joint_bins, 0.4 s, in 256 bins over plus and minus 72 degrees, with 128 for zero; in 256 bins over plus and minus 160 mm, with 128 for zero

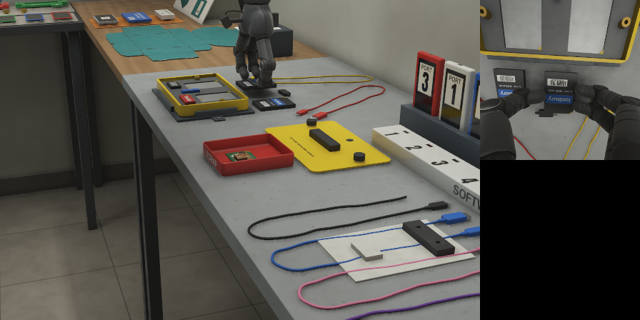R joints -32 126 20 102 -66 26 80, 692 -586 880, 0 1 -100, 71 71 0, 46, tips 0 -35 160, 15 33 160, -15 33 160. Torso joints 498. Base. Camera -637 -1195 1278, 83 41 -37, 44 -90 -1

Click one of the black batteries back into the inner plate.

133 128 133 139 124 128 139 53 128 128 128 128 128 128 128 128 128 128 128 128 128
